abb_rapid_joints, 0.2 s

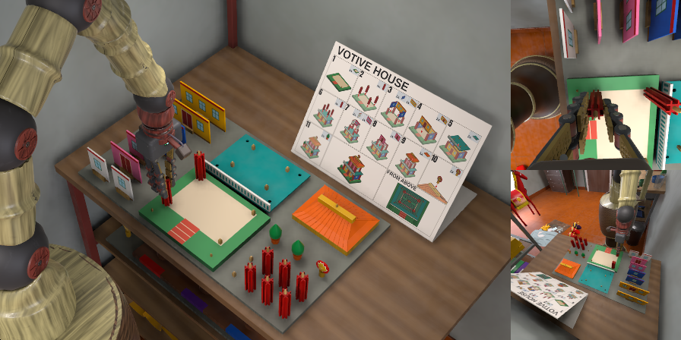R joints -14 14 39 103 1 24 -73, 483 113 100, 0 1 -100, 100 -7 -1, 22. Torso joints 253. Base. Camera -306 -777 1461, 52 41 -75, 62 -78 0
MoveAbsJ [-13.7,14.0,39.4,102.9,1.1,23.6,-73.4], vmax, fine, tool0;
g_MoveTo 21.5;
Set_torso [253.4];
Set_base [0.0,0.0,0.0];

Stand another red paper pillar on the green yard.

MoveAbsJ [-13.6,14.4,39.7,102.8,1.1,23.0,-73.5], vmax, fine, tool0;
g_MoveTo 18.7;
Set_base [0.2,0.1,0.0];
